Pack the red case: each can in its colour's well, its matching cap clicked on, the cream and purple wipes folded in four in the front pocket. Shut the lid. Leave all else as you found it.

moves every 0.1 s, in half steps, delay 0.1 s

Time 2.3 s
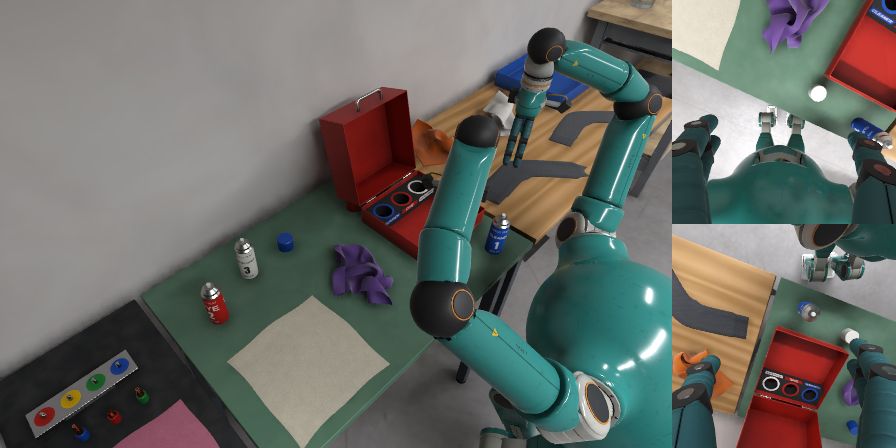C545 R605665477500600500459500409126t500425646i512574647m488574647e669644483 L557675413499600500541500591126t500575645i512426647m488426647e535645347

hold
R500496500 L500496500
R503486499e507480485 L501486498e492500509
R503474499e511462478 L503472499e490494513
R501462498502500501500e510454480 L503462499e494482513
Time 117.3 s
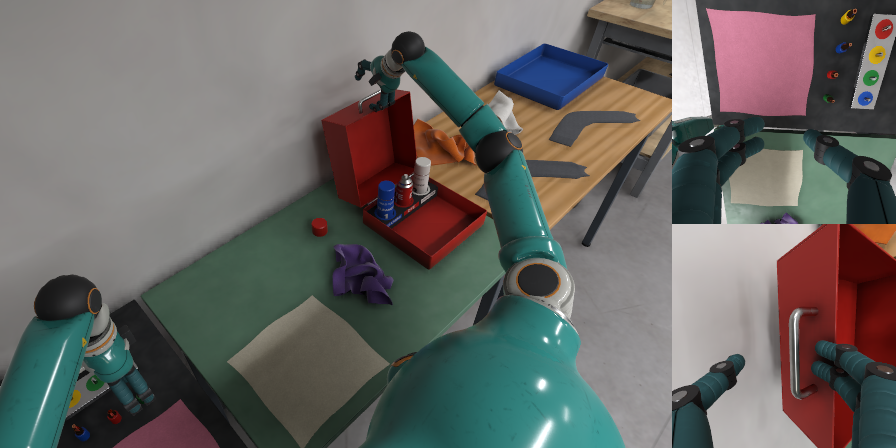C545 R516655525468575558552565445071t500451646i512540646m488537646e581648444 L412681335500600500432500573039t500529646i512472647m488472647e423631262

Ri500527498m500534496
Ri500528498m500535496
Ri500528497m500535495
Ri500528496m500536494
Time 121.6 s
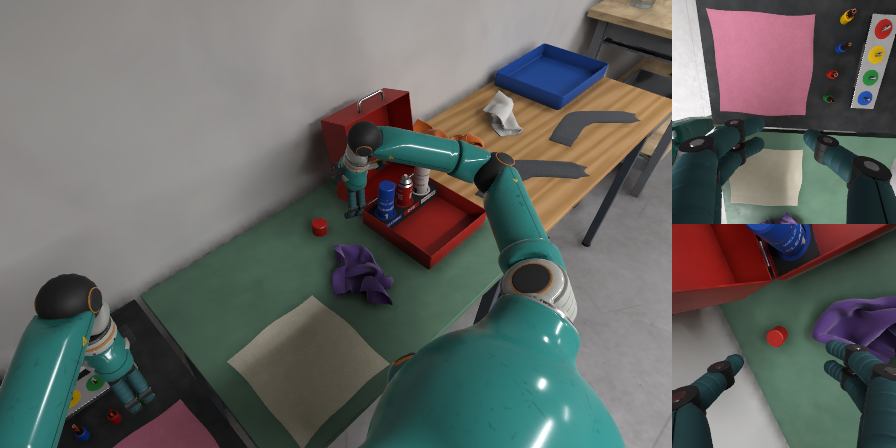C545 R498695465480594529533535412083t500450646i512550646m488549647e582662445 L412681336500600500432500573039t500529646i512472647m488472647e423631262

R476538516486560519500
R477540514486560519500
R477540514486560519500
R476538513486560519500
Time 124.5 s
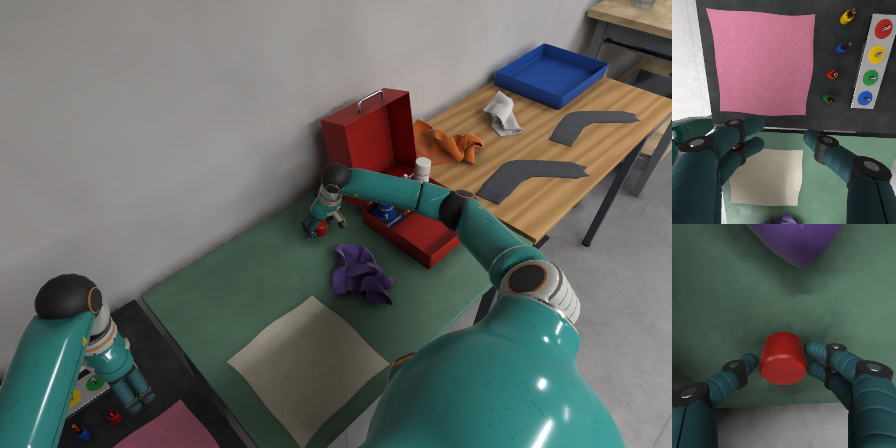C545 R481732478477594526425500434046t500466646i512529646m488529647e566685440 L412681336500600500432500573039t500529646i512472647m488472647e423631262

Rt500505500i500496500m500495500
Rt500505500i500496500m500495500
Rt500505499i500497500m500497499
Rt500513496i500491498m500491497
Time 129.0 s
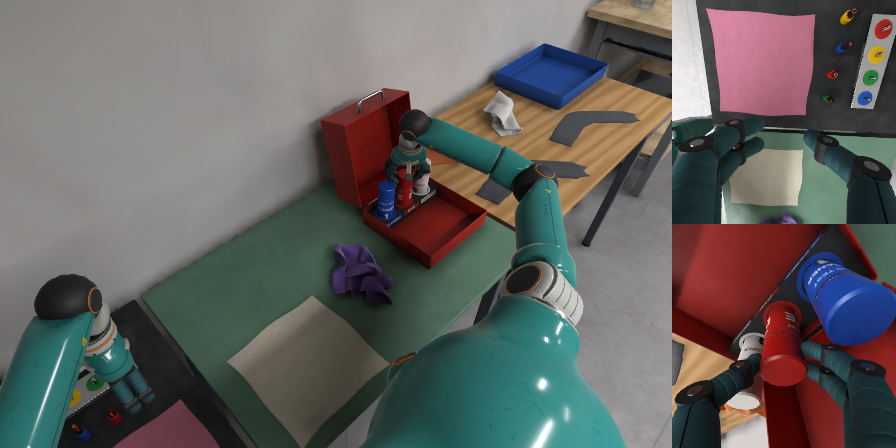C545 R541706498501594535400499506036t500472645i512525646m488524646e604668441 L412681335500600500432500573039t500529646i512472647m488472647e423631262

hold
R500512500
R500514500
hold
hold
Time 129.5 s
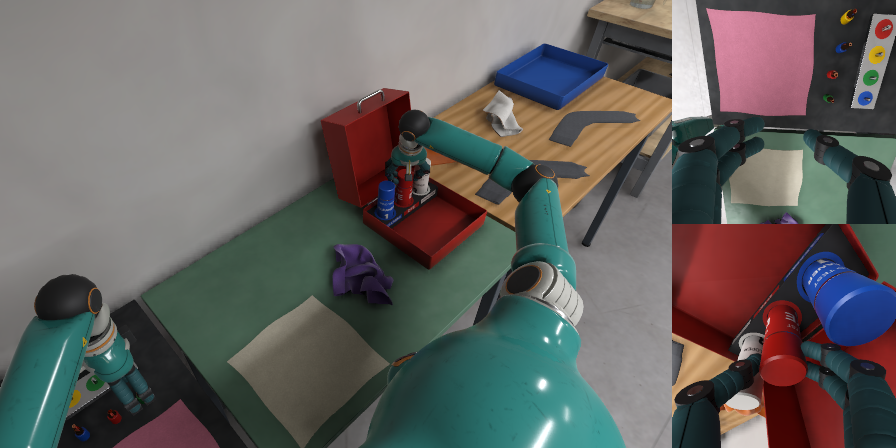C545 R541706498501594535400499506036t500472645i512525646m488524646e604668441 L412681335500600500432500573039t500529646i512472647m488472647e423631262

R499502502500500500500
hold
hold
R500502500
R500500500
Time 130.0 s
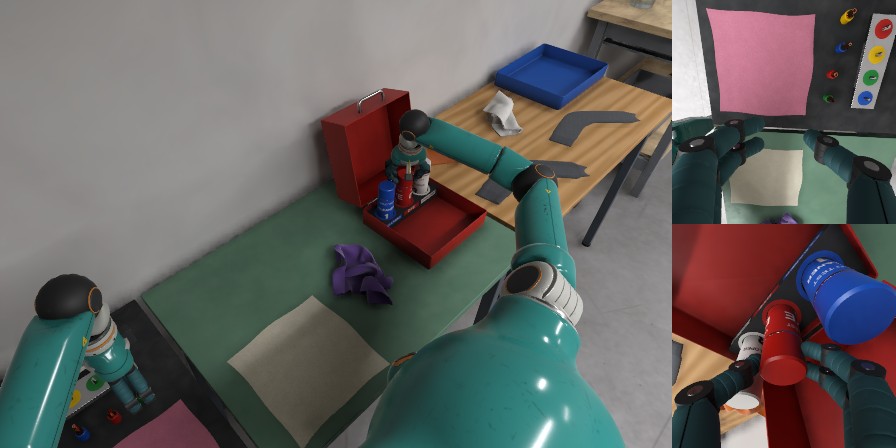C545 R541706498501594535400499506036t500471645i512525646m488524646e604668441 L412681336500600500432500573039t500529646i512472647m488472647e423631262

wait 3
Rt500522493m500483494
Rt500511498i500491498m500492498
Rt500499500i500500501m500500501
Rt500499500i500502500m500502500
Rt500498500i500503500m500503500
Rt500497499i500504499m500504499
Rt500494500i500508500m500509500
Rm500507500
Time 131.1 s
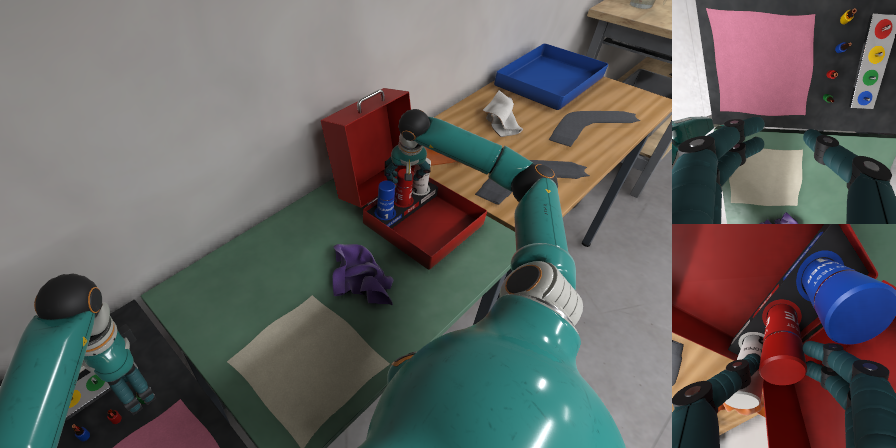C545 R541706499501594535400499506043t500468645i512528646m488527647e604668441 L412681336500600500432500573039t500529646i512472647m488472647e423631262

Rt500498500
hold
Rt500501500m500501500
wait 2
R500492500498500499500 L503502502
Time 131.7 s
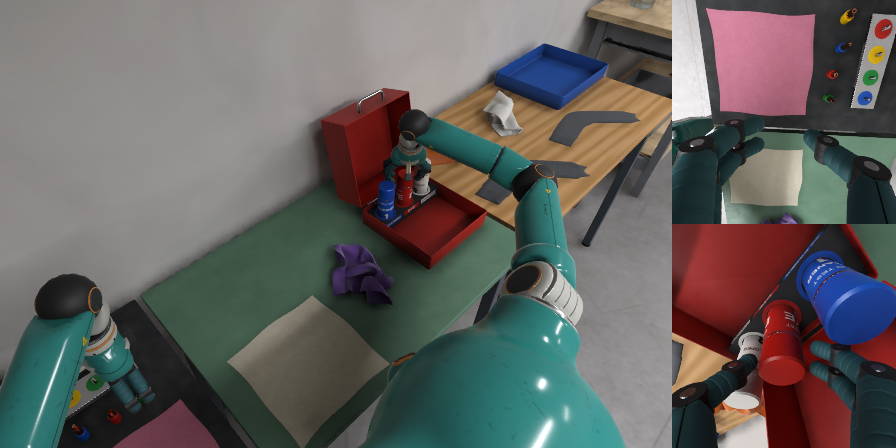C545 R541706499501594535400499506053t500464645i512534646m488534647e604668441 L412681336500600500432500573039t500529646i512472647m488472647e423631262

R499476497 L511508505
R493460481498490496500 L520512510
R483450459495476492500 L527516514
R470458437494462491500 L532518517
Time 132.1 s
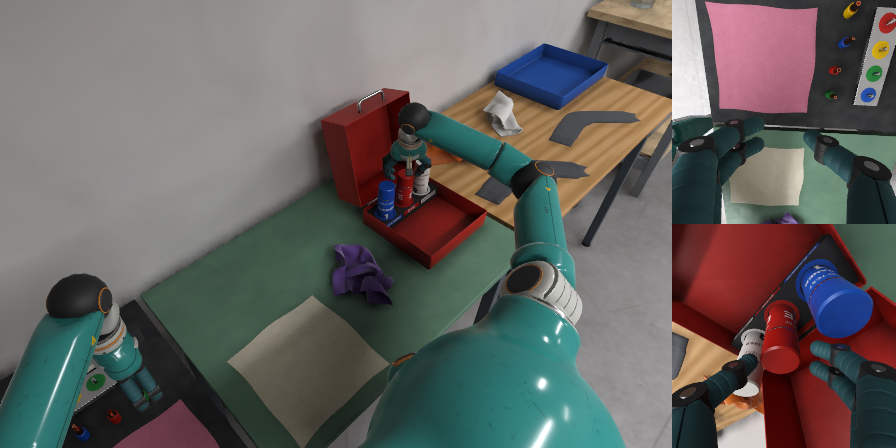C545 R540700495501594534400502500053t500464645i512534646m488534647e604666442 L415683337500600500432500573039t500529646i512472647m488472647e423631262

R461482418491450488500 L537522520
R458498408491444485500e494488501 L542526523
R455502405489442484500e489480503 L544526524
R455500405488442485500e483474504 L543526522
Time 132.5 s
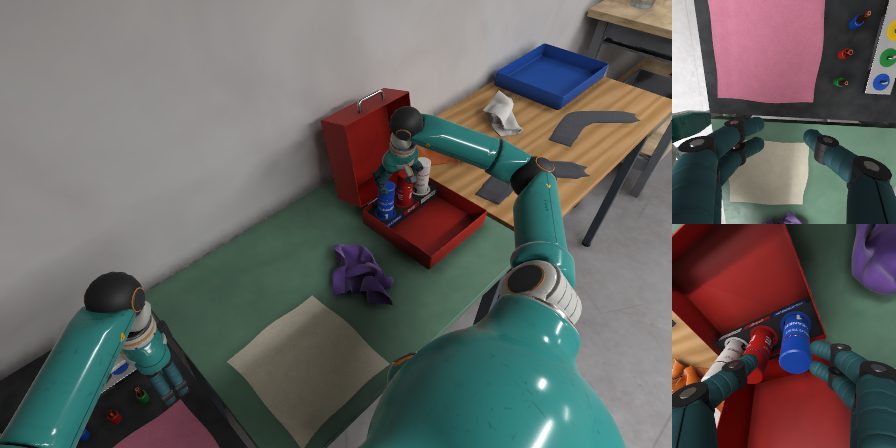C545 R532696477499596529408511462053t500464645i512534646m488534647e603663442 L424688342500600500432500573039t500529646i512472647m488472647e422631266

R455500405488442485500e478474505 L541528521500502500500
R457502406488440485500e471478506 L541530521
R457504406489440487500e464480506 L540530522
R457508406490442489500e461488506 L540532522
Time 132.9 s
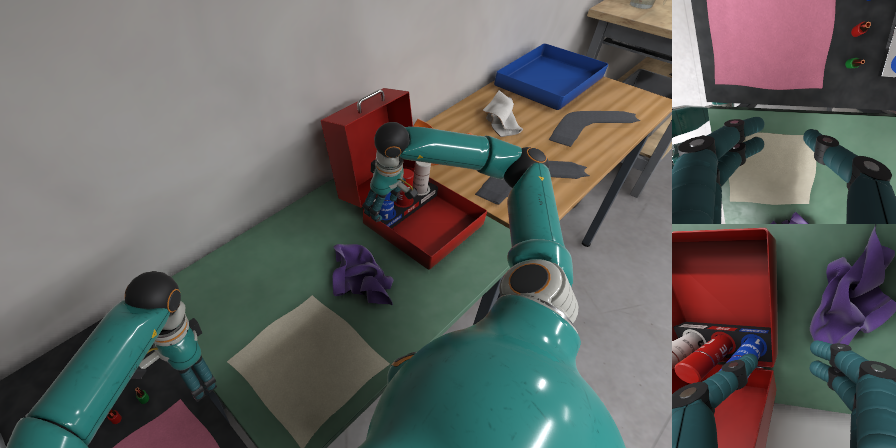C545 R523696455499598521436516425053t500464645i512534646m488534647e598658443 L433694347500600500432500574039t500529646i512472647m488472647e421631272

R457518406490440489500e456492506 L539536521
R458524408489440491500e452500506 L539534521
R458530411490440494500 L537536520
R459536409489440495500 L538538519
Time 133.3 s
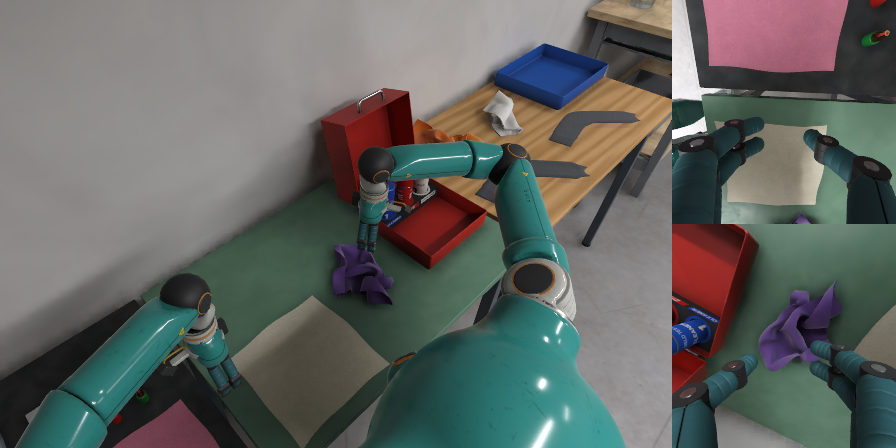C545 R514700435499599515478514404053t500464645i512534646m488534647e588656444 L442702351500600500432500574039t500529646i512472647m488472647e420631279

R458534411490440496500 L537536520
R458536411490440496500 L535536519
R458536411490440496500 L534536516
R460536412490442496500 L530532516e504504540
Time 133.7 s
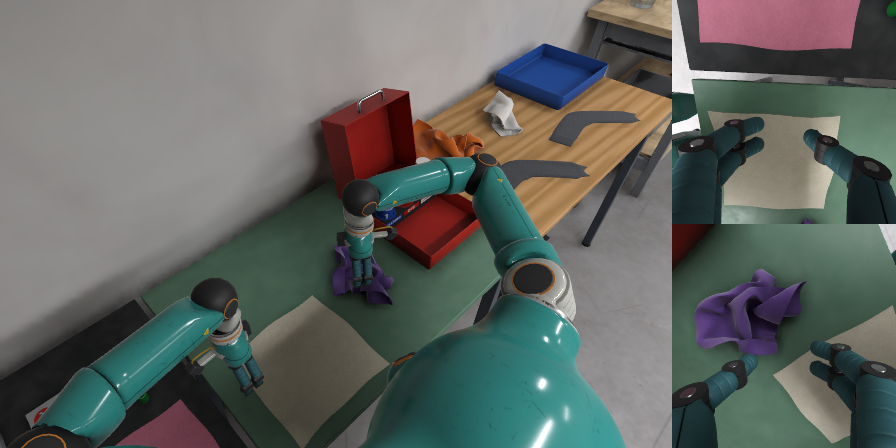C545 R505708414498600507524508403053t500464645i512534646m488534647e574663445 L450710355500600500432500574039t500529646i512472647m488472647e419634288

R460534412490442496500 L527528514
R466530425493448496500 L522520514
R473524441495460497500 L518518509500502500500
R484514462496476500500 L510510504
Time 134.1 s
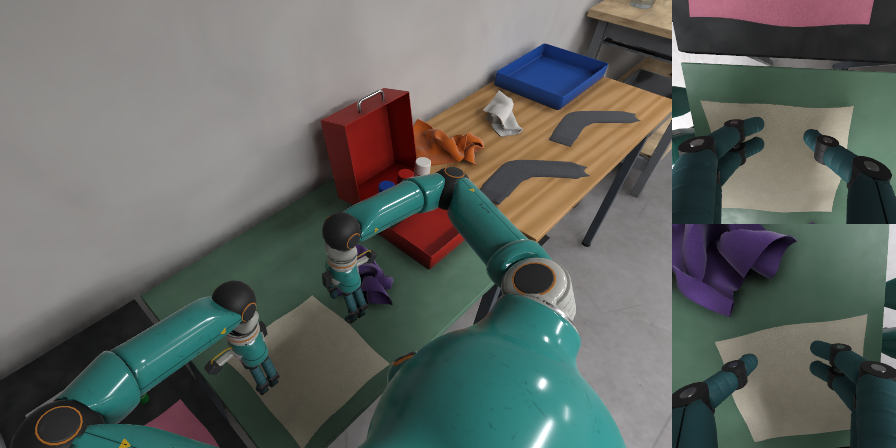C545 R497715397500600502562501421053t500464645i512534646m488534647e558669441 L456716358500600500433500574039t500529646i512472647m488472647e420635296

R493506484497490501500 L504504500
hold
hold
R502504501t500501500i500499500m500499500 L500504500
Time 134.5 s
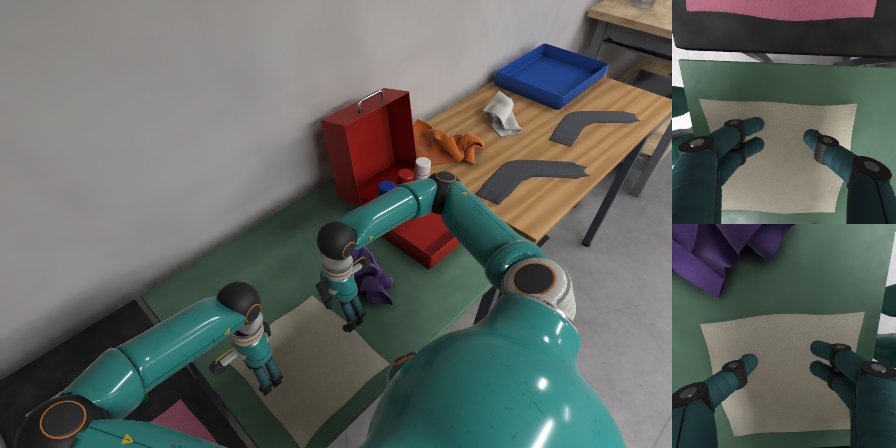C545 R496716393500600500567500426053t500464645i512534646m488534647e554671440 L457717359500600500433500574039t500529646i512472647m488472647e420635297

R503518499t500505500i500495500m500495500 L503520499500498500500
R504536500498498499500 L506540499
R509552501t500505500i500495500m500495500 L510558499500498500500
R511562502500498500500i500498500 L511566497498496499500
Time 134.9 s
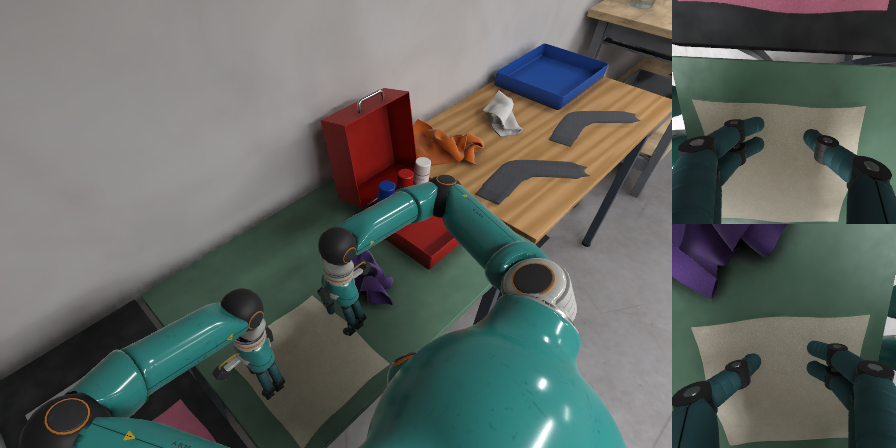C545 R497722393500600499568499427045t500468645i512531647m488530647e555673440 L458723358500600500432501574039t500529646i512472647m488472647e419638299

R508554502500498500500t500509498i500493499m500493499 L508558498
R504540500500498500500t500503500i500498500m500497500 L506544499e500518516
R501532498t500499500m500501500 L503532499
R501526498i500502500m500502500 L500526500
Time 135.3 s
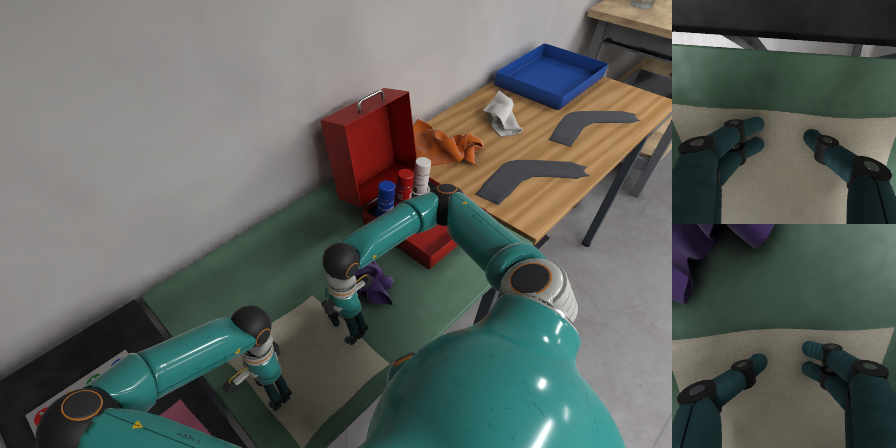C545 R498733393501600499569499428035t500474645i512526646m488526646e558680440 L460735358501600499431502573039t500529646i512472647m488472647e419644303

R500514500m500502500 L500514500
L501508498
Rt500499501i500501501
Ri500502501 Lt500502500
Rt500503501i500498501m500497501 Lt500497500i500504500m500504500
R500508500t500504500i500496500m500496500 Lt500496500i500505500m500505500
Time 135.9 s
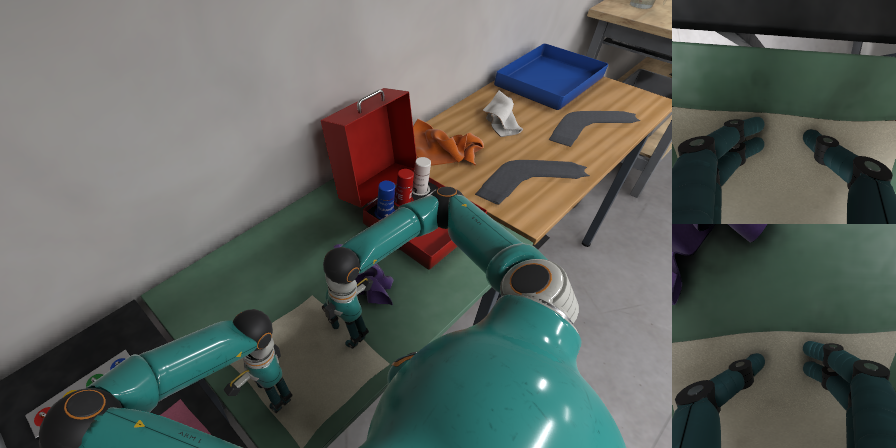C545 R498735393500600499569499428038t500472645i512527646m488527646e558682439 L460736358501600499431501572039t500528645i512472646m488472646e418645304

Rt500505500m500495500 L500508500500500500500
Rt500505500i500496500m500495500 Lt500496500i500504500m500505500
Rt500505500i500496501m500495500 Lt500496500i500504500m500504500
R502510501t500505500m500495500 Li500504500m500504500
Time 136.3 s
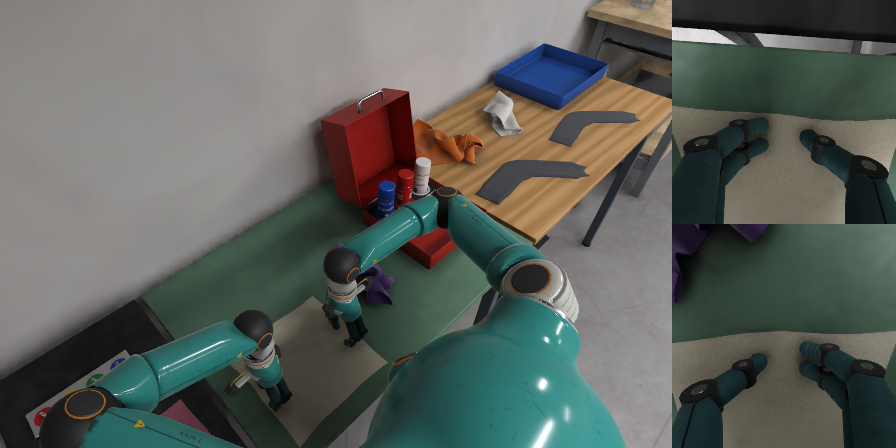C545 R498735393500600500569500428031t500475646i512523646m488522646e558682439 L460736358501600500431500572030t500524645i512477646m488478646e418645304

R502510501498500496500t500505500i500496501m500495500 L498508499498500499500t500497501i500504501m500504501
Rt500505500i500496500m500495500e500496500 Lt500497501i500504501m500504501
Rt500505500i500495500m500495500 Lt500497501i500504501m500504501
R503510499t500505500i500495500m500495500 Lt500496500i500505500m500505500
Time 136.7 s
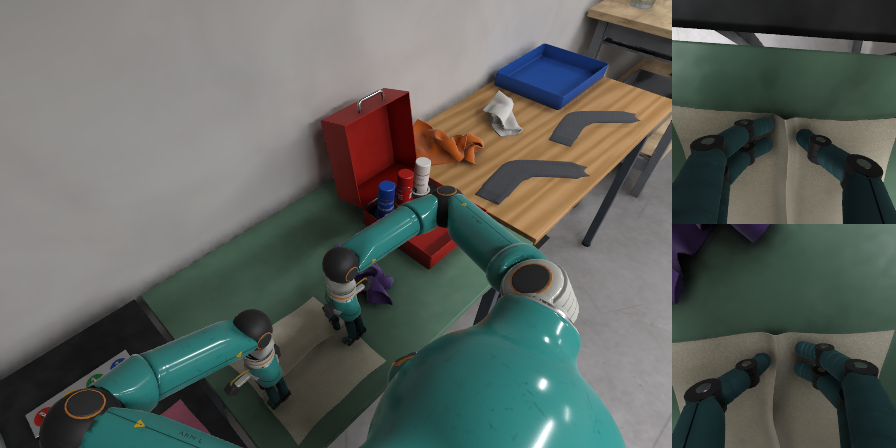C545 R498735394500600499569499428023t500478646i512519646m488517646e558681439 L460736358501600500431501572022t500521645i512482647m488482647e418645304

Rt500505500i500496500m500495500 Lt500495500i500505500m500505500
Rt500505500i500496500m500495500 Li500505500m500505500
Rt500505500i500496500m500495500 L499508497t500496500i500505500m500505500
Rt500506500i500496501m500495500 Lt500496500i500505500m500505500
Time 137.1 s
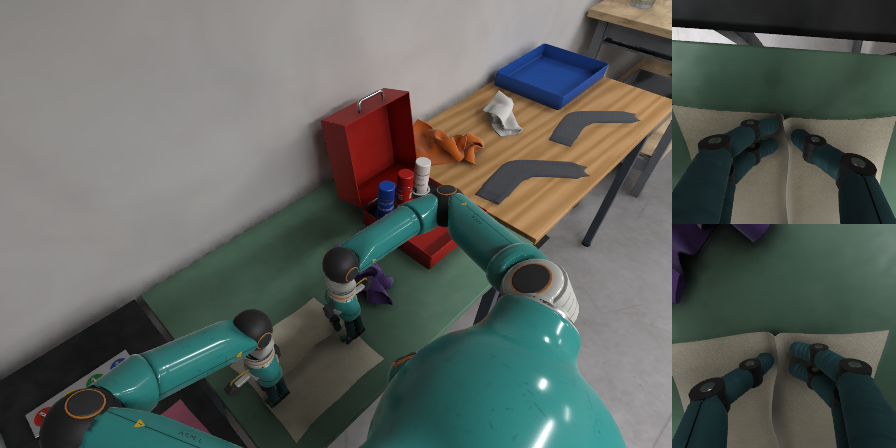C545 R497735394500600499569500428014t500481646i512514646m488511647e558680439 L460736358501600500431501573011t500515645i512488646m488488646e419645304

Ri500496501m500495500 L499508497498500499500i500504500m500505500
Rt500506500i500496500m500495500 Lt500497500i500504500m500504500
Rt500505500i500495500m500495500 Lt500497501i500504501m500504501
Rt500505500i500496500m500495500 Li500504500m500505500
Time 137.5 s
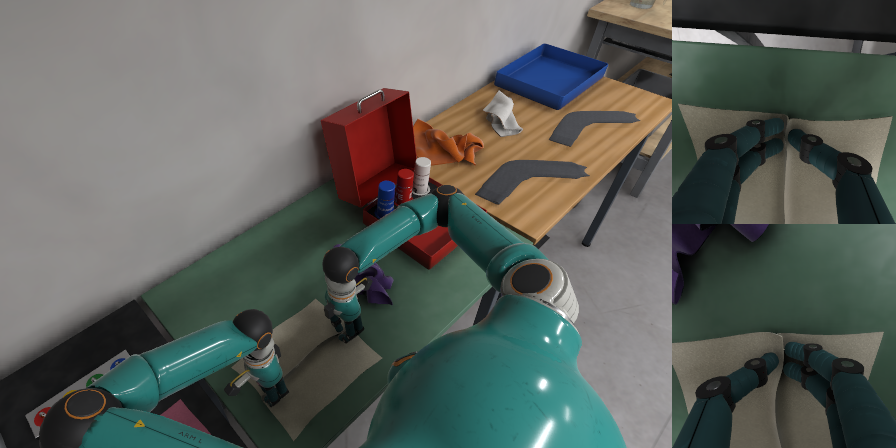C545 R498735393500600499569499428004t500487646i512508646m488506647e558680439 L460736358501600500431501573003t500512645i512492646m488493646e418645304

Rt500506500i500496501m500494500 Lt500502500i500505500m500505500
Rt500504499i500495500 Li500506500m500506500
Rt500502499i500494500m500498499
Rt500507497i500496498m500495498 Lt500493498i500503498m500504498
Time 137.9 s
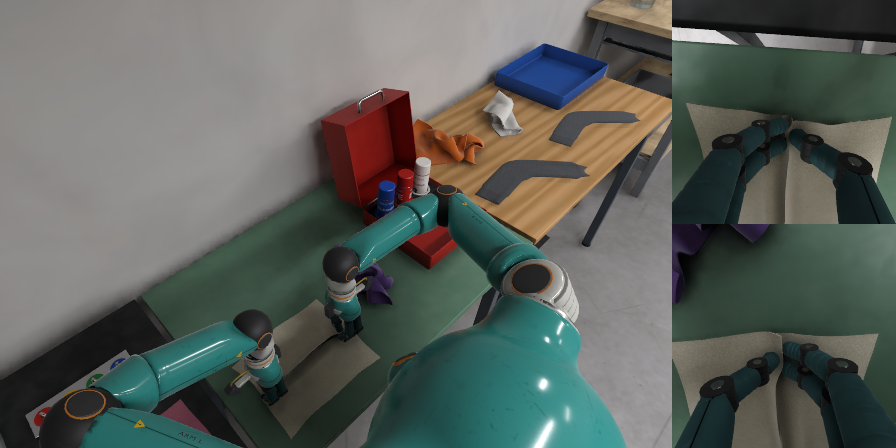C545 R498734393500600499569499428001t500487647i512506648m488504648e558680439 L460736358501600499431501573000t500514645i512497647m488497647e419645304

Rt500513495i500493496m500491496 Lt500486496i500506496m500507496
Rt500518492i500490494m500487494 Lt500482493i500509494m500510494
Rt500519491i500488494m500486493
Rt500518492
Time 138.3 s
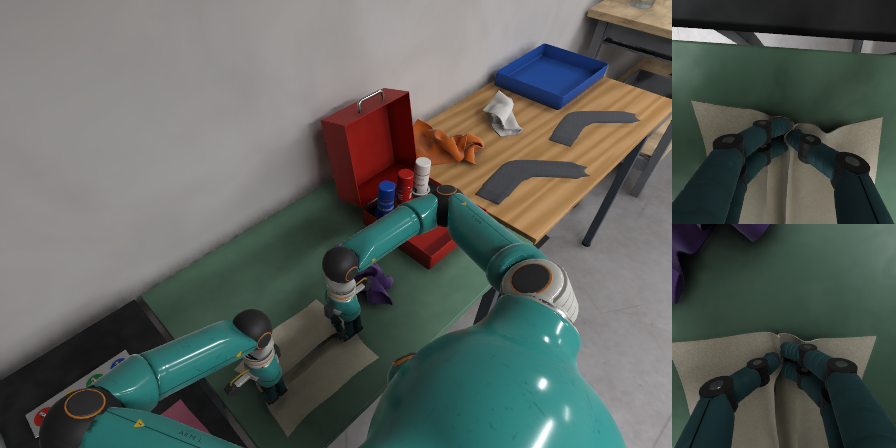C545 R497735393500600499569499428000t500488646i512504646m488502647e558680439 L460736359501600500431501573000t500511645i512498646m488498646e418645304

hold
hold
R503490499 L499488497
R503470499 L499464497
R501444503502500501500 L498440499
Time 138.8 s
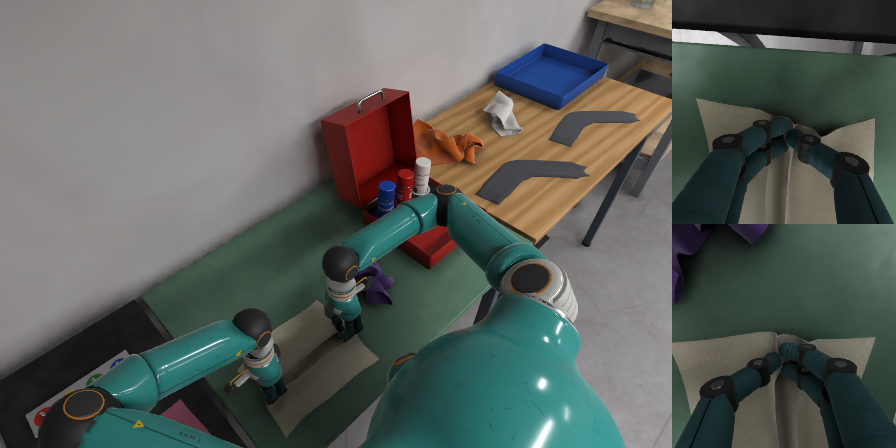C545 R498733393501600499569498428000t500489646i512503646m488502647e558680439 L460734358501600499431501572000t500510645i512498645m488498646e418645304

R502432501 L499430497502500501500
R502440501 L501438498
R500456500500500500500 L501454498
R500478500 L500476500
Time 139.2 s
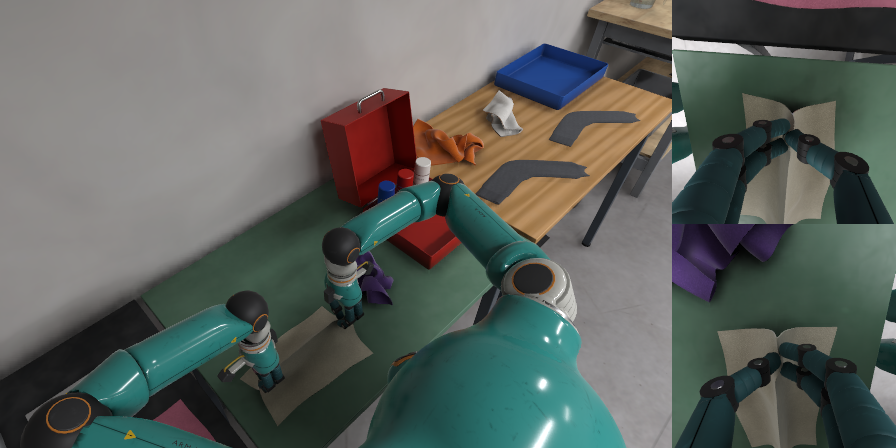C545 R498720393500600500569500428000t500489646i512503646m488502647e557673440 L460720358500600500431500572000t500510645i512498645m488498646e419638299

hold
hold
L500500500
hold
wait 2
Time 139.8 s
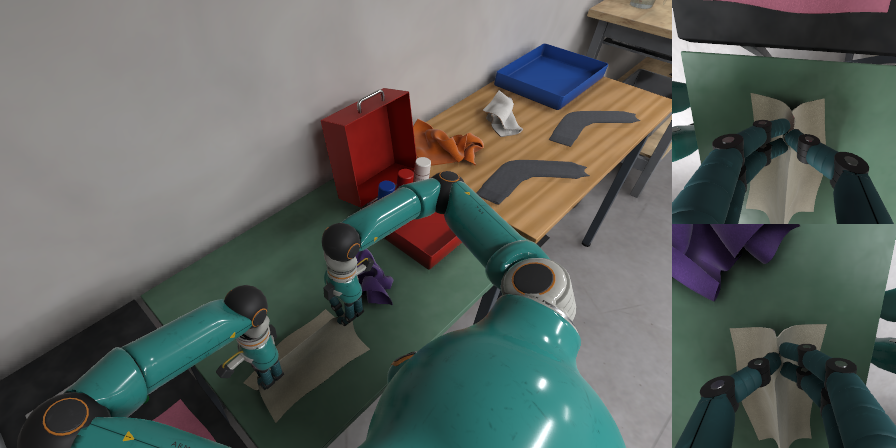C545 R498718393500600500569500428000t500489646i512503646m488502647e556671440 L460718358500600500431500572000t500510645i512498645m488498646e419636299

hold
hold
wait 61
R500496500 L501498498
R507480493 L506482490
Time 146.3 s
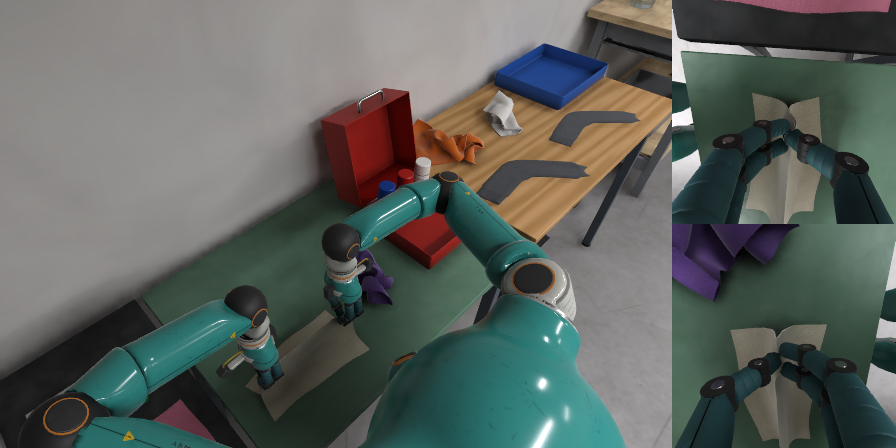C545 R498718393500600500569500428000t500489646i512503646m488502647e556672440 L460718358501600500431500572000t500510645i512498645m488498646e420636299

R514462481e498490503 L514462481e507472485
R522444471e494450501 L524442472
R526430465e494424501 L530430467
R524424465e492432498 L529426468
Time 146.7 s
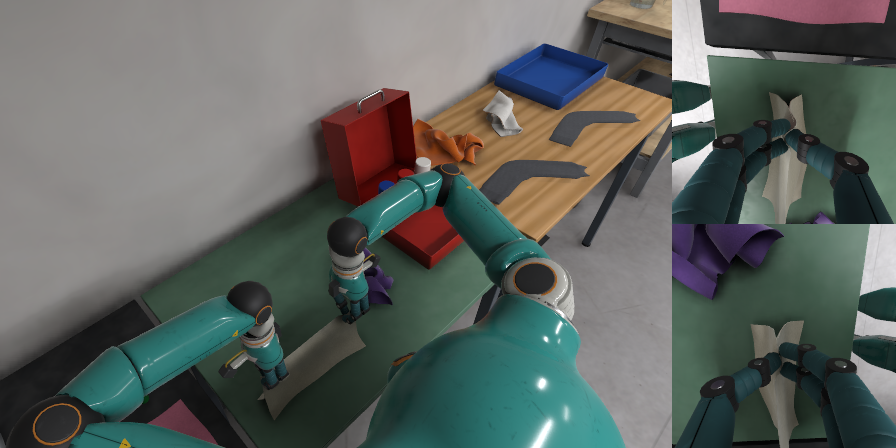C545 R502708389500600500569500428000t500489646i512503646m488502647e555666441 L464709353500600500431500572000t500510645i512498645m488498646e421631295

R517438473498500499500 L519440477497500498500
R493478503495500497500 L494478506495500497500
R468520532494500494500 L468520532494500494500
R455544550494500494500 L455544547493500493500
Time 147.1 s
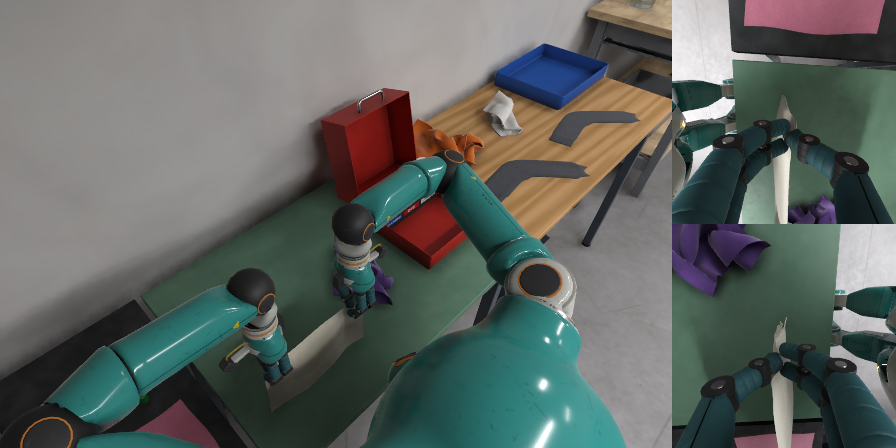C545 R503700386501600498569498428000t500490646i512503646m488502647e554657440 L465700351502600498431502572000t500510645i512498645m488498646e422626291

R452550555494500494500 L451550552494500494500
R452552555494500494500 L449552553494500494500
R449554556494500494500 L446552554493500493500
R446554558493500493500 L444552557493500493500e502534550
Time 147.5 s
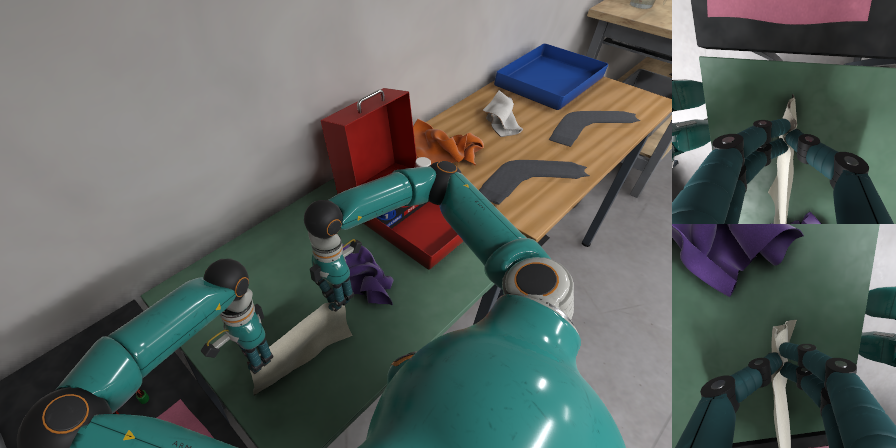C545 R492710398507600493569490428000t500490646i512503646m488502647e553664440 L454711363507599493431510572000t500510645i512498645m488498646e420634299

R445550560493500493500 L443550559493500493500
R447546559494500494500 L445544555494500494500
R450544559494500494500 L448542555494500494500
R452544555494502494500 L450542551494500494500
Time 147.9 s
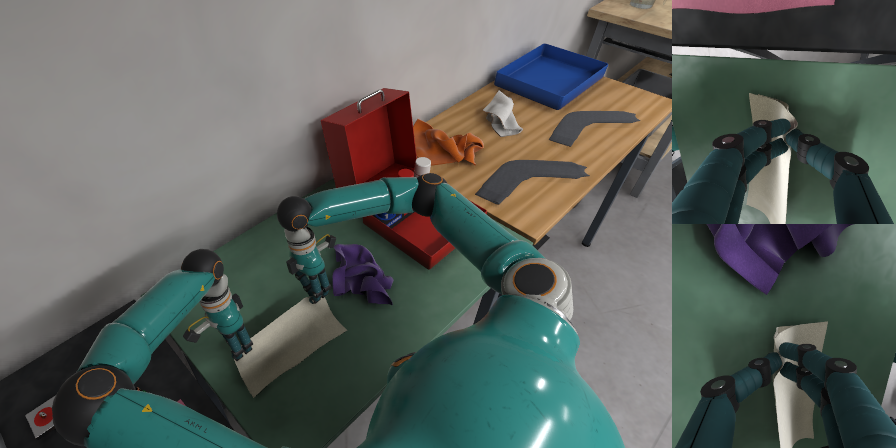C545 R480721410513598487568481429000t500490646i512503646m488502647e547670437 L442721375513598487432519571000t500510645i512498645m488498646e421643310

R454540552495502497500 L455538547495500497500
R462532543498500499500 L462530540497500498500
R473524533499500497500 L471524529497500498500
R487512518 L483514516
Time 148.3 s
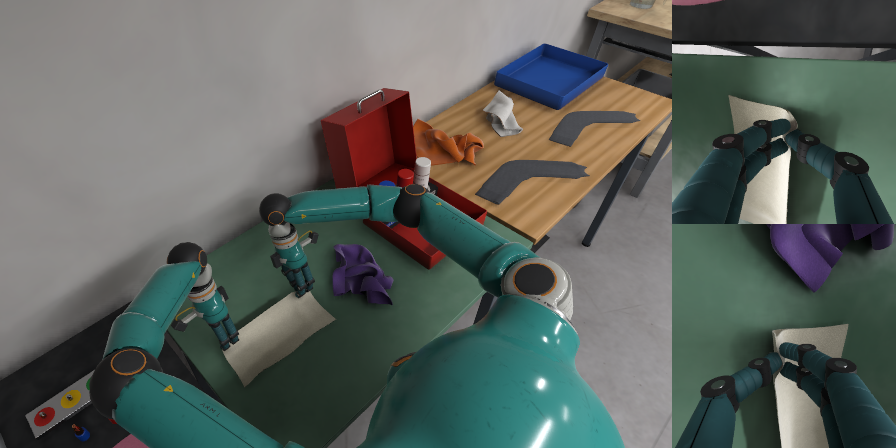C545 R471729420516597482567476430000t500490646i512503646m488502647e538673432 L433729385517597482433524570000t500510645i512498645m488498646e424652322

R496504507
L498498499
hold
hold
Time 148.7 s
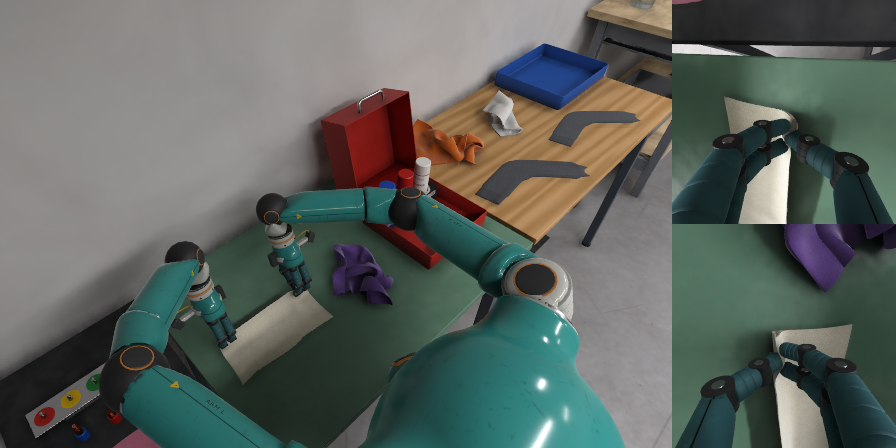C545 R470730421517597482567475430000t500490646i512503646m488502647e535674430 L432730386517597482433525570000t500510645i512498645m488498646e426654324

hold
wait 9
R495500509t500515493i500492496m500489494 L492500505t500488494i500507496m500508495
R489500514t500503497i500504499m500502498 L485500512t500496497i500498499m500499498
R487500518t500487500i500520501m500517500 L484500514t500507500i500486501m500487500
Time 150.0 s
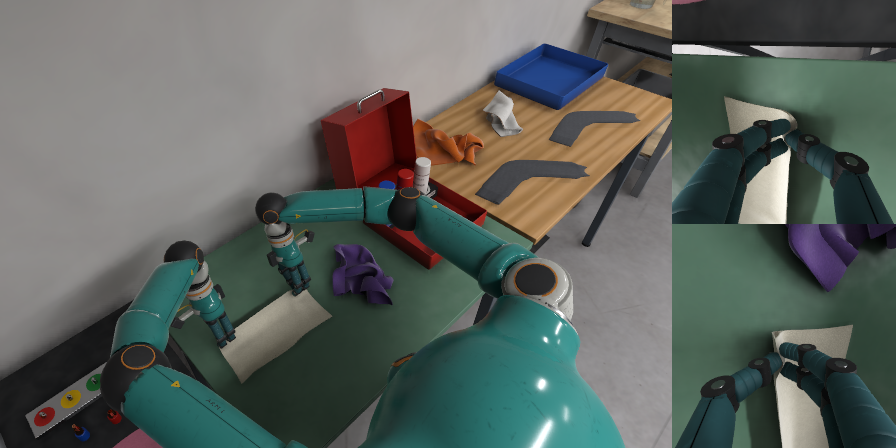C545 R469730422517597482567475430000t500490646i512503646m488503647e535674430 L431730387517597482433525570000t500510645i512498645m488497646e426654325

R487496518502500501500t500479500i500526501m500523500 L484496514502500501500t500513501i500481502m500481501
R486484515504500505500t500478500i500523501m500522500 L487484513505500503500t500514502i500482502m500482502
R487472511506498506500t500488500m500517500 L490472513506500506500t500508501i500490501m500489501
R491470506505488508500m500509500 L494466510506500506500m500496500
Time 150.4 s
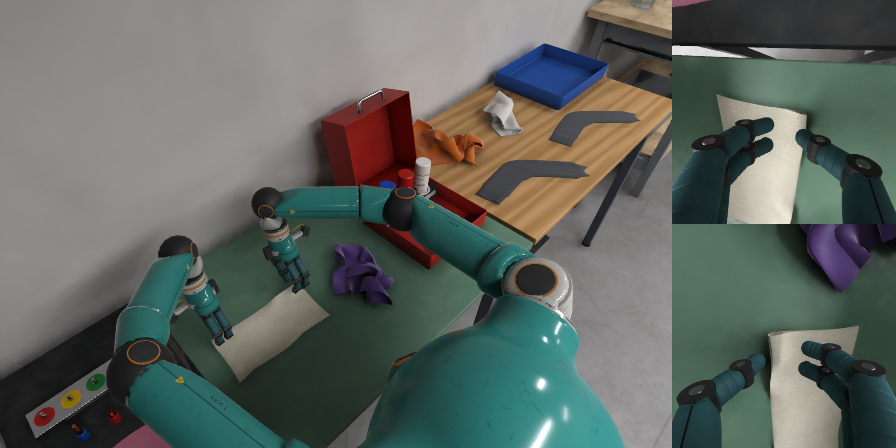C545 R466728426515598484567478429040t500470645i512528647m488525646e532672428 L428728390515598484433522571025t500522645i512480647m488480647e427655327

R496474502500476507500i500502500 L495464504
R496470500500464507500 L495456490502500504500
R493466493499452509500 L492450471506500506500
R491470480498444511500 L491452450506500506500
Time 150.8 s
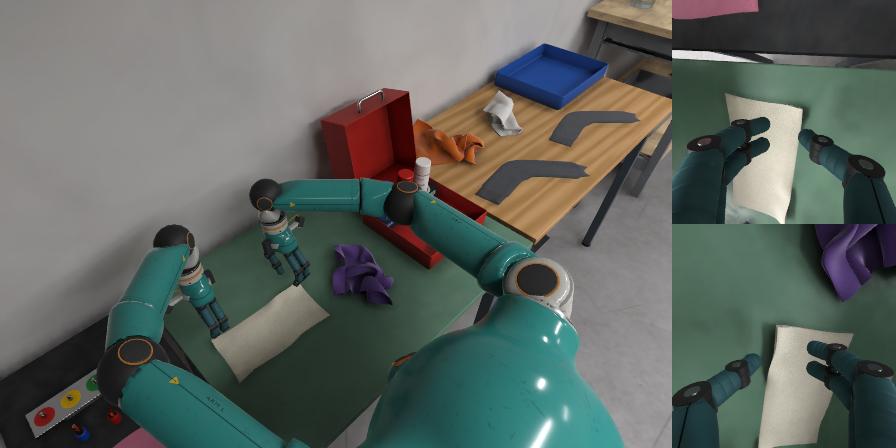C545 R464721426512598488582483446046t500468645i512531647m488531647e533668429 L427719390512598487432518571028t500523646i512478647m488478647e426649325

R489480468501442510500 L490464433506500506500
R487486459501440510500 L489470425507500504500e475464414
R486492454499440509500 L489474423505500503500
R485494451502440508500 L490474424504500505500
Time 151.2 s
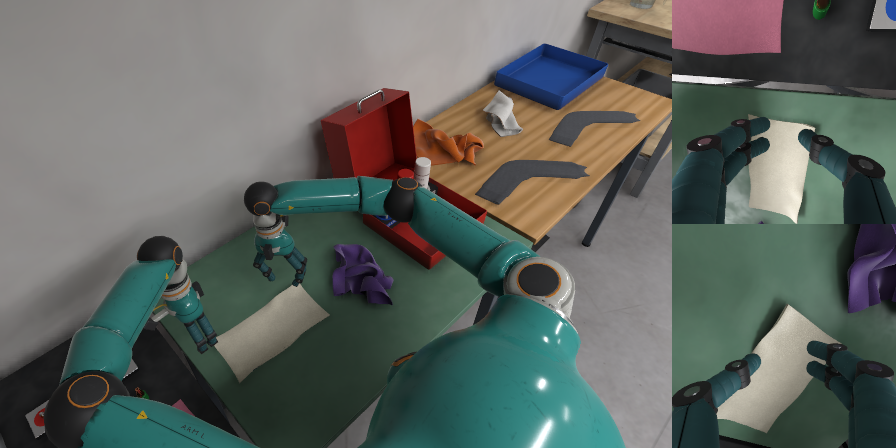C545 R462717419509599493599490488046t500468645i512531647m488531647e532666429 L424711375507599492432511572028t500523646i512478647m488478647e421641308

R486498449502440508500 L491478422504500505500
R486496449502440508500 L489474423504500505500
R486498449500440507500 L489474423504500505500
R486498449500442507500 L491476427504500505500
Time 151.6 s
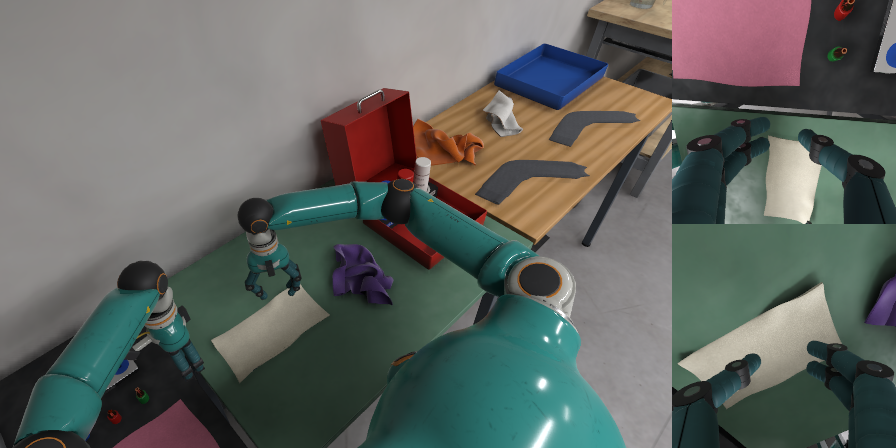C545 R459716408505600498594495533046t500468645i512531647m488531647e530665427 L422706358503600496431505572028t500523646i512478647m488478647e418636288

R487498452500446507500 L491478434504500505500
R491498461500456507500 L493482446503500502500
R492498474501468506500 L494486461502500501500
R496498488501482503500 L496492479
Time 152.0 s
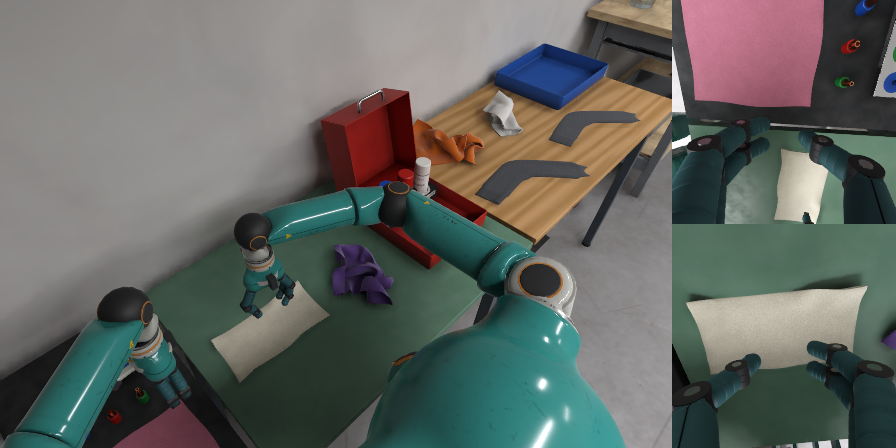C545 R457716398501600500575499566046t500468645i512531647m488531647e527665425 L420701344500600500431500573028t500523646i512478647m488478647e419635271

hold
R500500500
hold
R500504500
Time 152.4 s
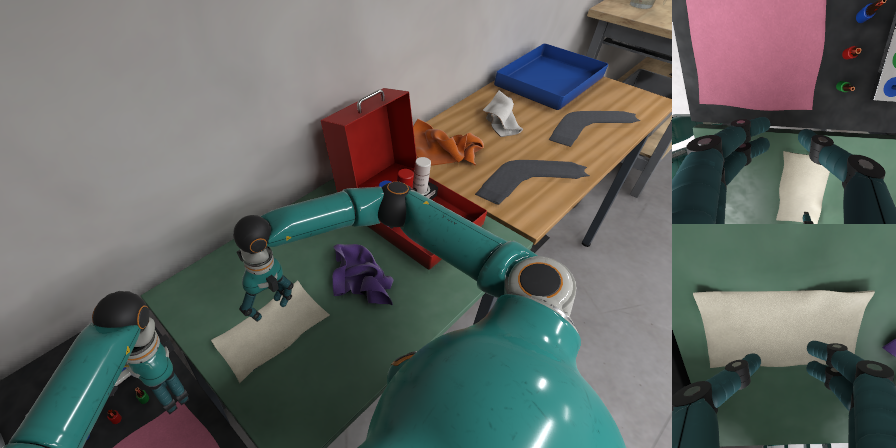C545 R456716397500600500572500569046t500468645i512531647m488531647e527665424 L420700343500600500431500573028t500523646i512478647m488478647e420635268

R496520502500502500500
R490540505500504500500
R484560507500504500500
R483570508501504498500
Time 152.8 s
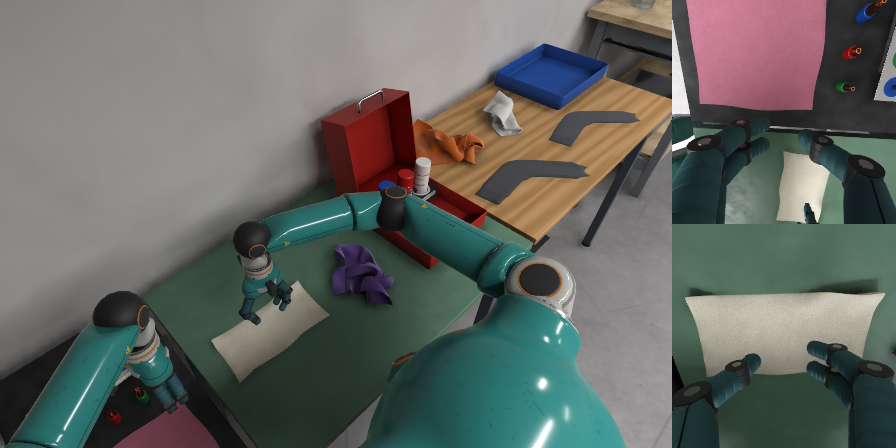C545 R455722398500600500573500568046t500468645i512531647m488531647e526667423 L420700343500600500431500573028t500523646i512478647m488478647e420635268

R487560506501504498500
R492544505
R496534502502502501500
R500526500
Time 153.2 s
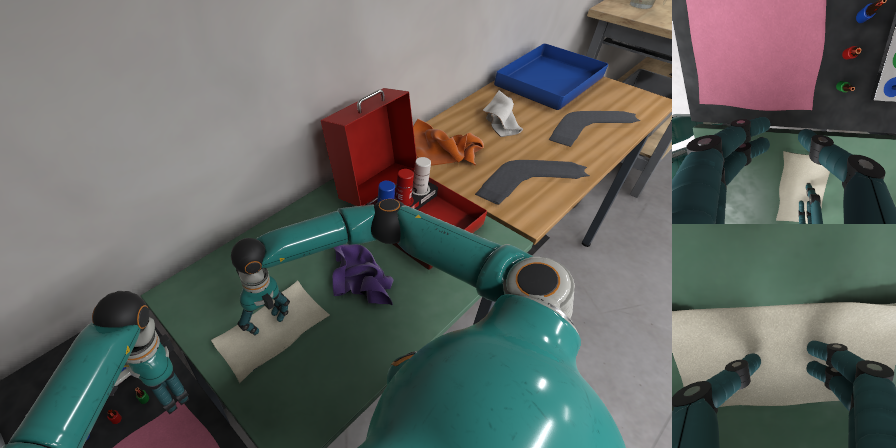C545 R452734399501600500575499566046t500468645i512531647m488531647e524673421 L420700343500600500431500573028t500523646i512478647m488478647e420635268

R502516501
R502516501
hold
hold
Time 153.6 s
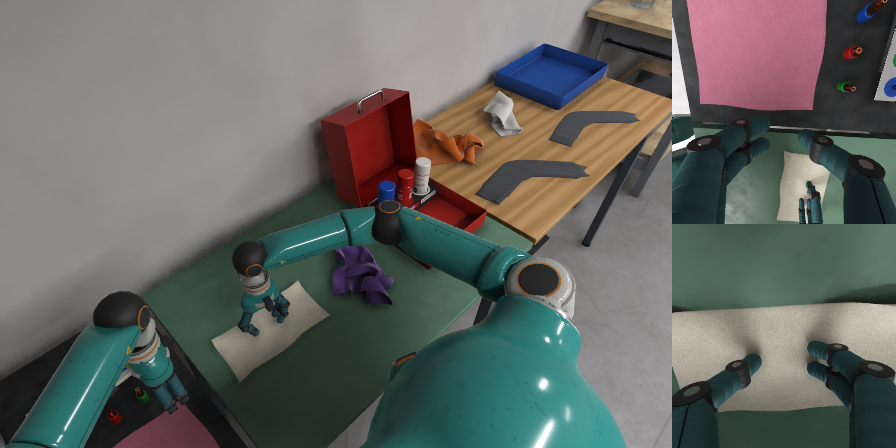C545 R452734399500600501575499566046t500468645i512532646m488531646e524674420 L420701343500600500431500572028t500523646i512478647m488478647e420635268

Rt500503500i500496500m500496500
R502514501t500504500i500495500
hold
Rt500504500i500496500m500496500
Rt500504501i500496501m500496501
Ri500496501
